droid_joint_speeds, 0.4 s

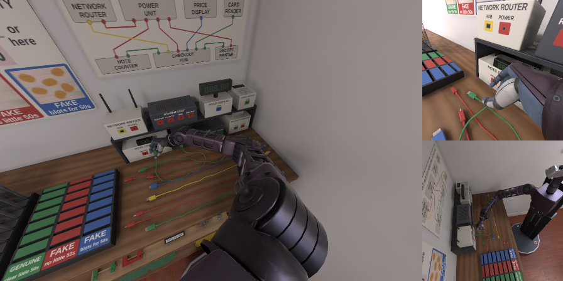R joints 33 51 -38 85 73 -34 27, 581 -236 102, 17 58 -80, 99 -12 12, 16, tips 13 19 104, 13 60 106, 5 37 62, -8 34 56, -18 32 50. Torso joints 699. Base. Head -52 45. Camera 101 -67 623, 43 -56 -71, -79 -61 0

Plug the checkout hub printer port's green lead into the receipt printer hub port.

[0.04, -0.46, 0.00, -0.39, -0.62, -0.02, 0.67, 0.80, 0.000, 0.000, 0.000, 0.000, 0.000, 0.000, 0.000, 0.000, 0.000, 0.000, 0.000, 0.000, 0.000, 0.000, 0.000, 0.000, 0.000, 0.000, 0.000, 0.00, 0.00]
